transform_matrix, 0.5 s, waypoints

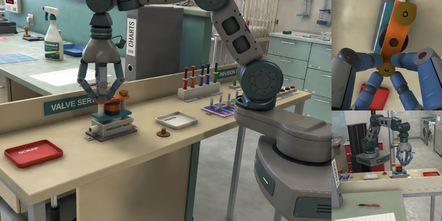R 613 -145 134, 0 0 -100, -28 96 0, 24, tips 0 -21 158, 22 0 157, 0 22 158, -22 0 158. Base. Camera 437 852 439, -1 -94 -33, -100 -1 6
matrix: -0.961 -0.276 -0.002 0.613 -0.276 0.961 0.003 -0.145 0.001 0.003 -1.000 0.134; gripper: 0.024; thumb: 0.000 -0.021 0.158; index: 0.022 0.000 0.157; middle: 0.000 0.022 0.158; ring: -0.022 0.000 0.158
base: 0.000 0.000 0.000

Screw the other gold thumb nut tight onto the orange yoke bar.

matrix: -0.988 0.154 -0.002 0.612 0.154 0.988 0.004 -0.145 0.002 0.004 -1.000 0.134; gripper: 0.004; thumb: 0.000 0.010 0.135; index: -0.025 0.000 0.119; middle: 0.000 -0.026 0.119; ring: 0.026 0.000 0.118
